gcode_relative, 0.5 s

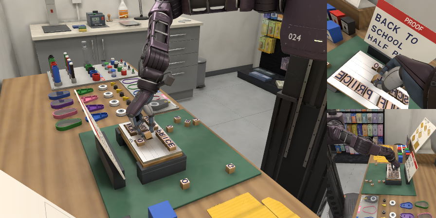R 506 -217 94, -15 27 -95, 96 -20 -21, 8, tips 14 25 104, 13 52 105, 5 38 53, -8 36 47, -18 35 43. Base. Camera 861 300 491, -56 -69 -46, -78 63 0

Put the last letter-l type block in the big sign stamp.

G91 G1 X-3.5 Y7.1 Z-6.8 A-14.4 B-8.0 C1.1 S0.0
M100 (thumb) -1.4 0.1 0.8
